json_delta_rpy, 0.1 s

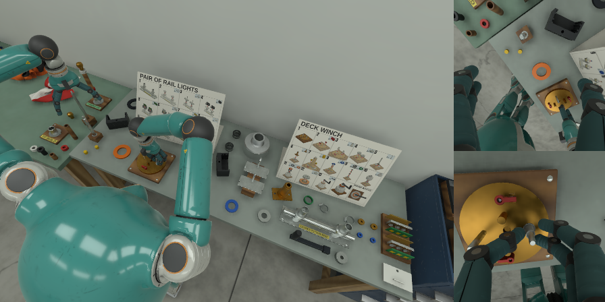R 379 107 56, 5 -10 -99, 0 -100 10, 13, tips 0 -14 145, 12 19 146, -12 13 146. L 379 412 272, 0 0 -100, 83 -56 0, 126, tips 0 75 145, 12 -74 147, -12 -74 147. Base. Camera -29 -316 954, 54 14 -83, 37 -92 9

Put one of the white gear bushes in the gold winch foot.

{"right": {"position": {"x": -1.1, "y": -9.9, "z": 18.2}, "rotation": {"roll": 0.0, "pitch": 0.0, "yaw": -1.0}, "grip": 0.16, "thumb": {"thumb_x": 0.0, "thumb_y": -2.7, "thumb_z": 0.0}, "index": {"index_x": 0.0, "index_y": -1.7, "index_z": 0.0}, "middle": {"middle_x": 0.0, "middle_y": 1.9, "middle_z": -0.1}}, "left": {"position": {"x": 16.3, "y": 6.8, "z": 1.5}, "rotation": {"roll": -0.1, "pitch": 0.1, "yaw": 8.0}}}
